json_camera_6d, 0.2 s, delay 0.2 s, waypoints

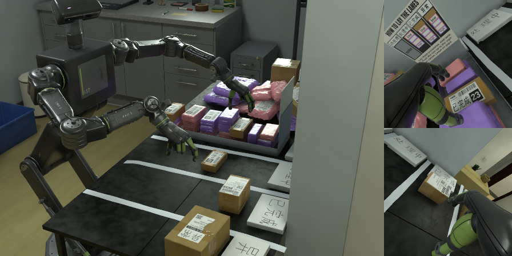R -39 102 1780, 8 90 42, 90 12 -43, 96, tips 15 -10 123, 23 103 125, 7 104 125, -10 40 66, -21 39 60. L 225 -92 2198, 9 90 43, -90 -11 42, 84, tips 15 2 124, 24 -96 125, 6 -96 126, -10 -40 66, -22 -39 60. Base. Camera 1073, -2 -89 -45
{"right": {"position": [-0.039, 0.102, 1.780], "rotation": [0.435, -0.414, 0.800, 0.897, 0.118, -0.426], "gripper": 0.096, "thumb": [0.015, -0.010, 0.123], "index": [0.023, 0.103, 0.125], "middle": [0.007, 0.104, 0.125], "ring": [-0.010, 0.040, 0.066], "little": [-0.021, 0.039, 0.060]}, "left": {"position": [0.225, -0.092, 2.198], "rotation": [-0.423, 0.420, -0.803, -0.902, -0.109, 0.418], "gripper": 0.084, "thumb": [0.015, 0.002, 0.124], "index": [0.024, -0.096, 0.125], "middle": [0.006, -0.096, 0.126], "ring": [-0.010, -0.040, 0.066], "little": [-0.022, -0.039, 0.060]}, "base": [0.000, 0.000, 0.000]}

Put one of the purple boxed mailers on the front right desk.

{"right": {"position": [-0.039, 0.101, 1.781], "rotation": [0.431, -0.413, 0.802, 0.898, 0.117, -0.423], "gripper": 0.096, "thumb": [0.015, -0.011, 0.123], "index": [0.023, 0.104, 0.125], "middle": [0.006, 0.105, 0.125], "ring": [-0.010, 0.040, 0.065], "little": [-0.021, 0.039, 0.059]}, "left": {"position": [0.185, -0.110, 2.235], "rotation": [-0.387, 0.427, -0.817, -0.918, -0.093, 0.387], "gripper": 0.084, "thumb": [0.015, 0.003, 0.124], "index": [0.024, -0.096, 0.125], "middle": [0.006, -0.096, 0.126], "ring": [-0.010, -0.040, 0.065], "little": [-0.021, -0.039, 0.060]}, "base": [0.000, 0.000, 0.000]}
